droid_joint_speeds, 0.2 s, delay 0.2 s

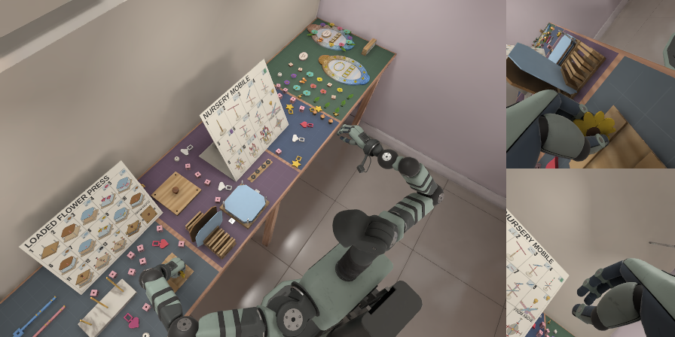R joints 149 102 89 139 70 15 -56, 420 -371 386, 71 0 -70, 70 0 71, 8, tips 12 29 104, 20 50 105, 5 49 105, -8 34 56. L joints 115 65 41 81 42 -45 -139, 462 382 45, 0 0 -100, -24 97 0, 0, tips 13 -30 104, 20 -43 105, 5 -43 105, -8 -34 51. Torso joints 673. Base. Camera 29 432 1407, 40 -36 -84, -62 -78 4

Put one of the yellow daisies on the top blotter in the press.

[0.00, 0.01, 0.01, 0.00, 0.00, -0.01, 0.00, 0.90, 0.000, 0.000, 0.000, 0.000, 0.000, 0.000, 0.000, 0.000, 0.000, 0.000, 0.000, 0.000, 0.39, 0.10, 0.01, 0.22, 0.28, 0.09, 0.17, 1.00, 0.000, 0.000, 0.000, 0.000, 0.000, 0.000, 0.000, 0.000, 0.000, 0.000, 0.000, 0.000, 0.000, 0.000, 0.000, 0.00]
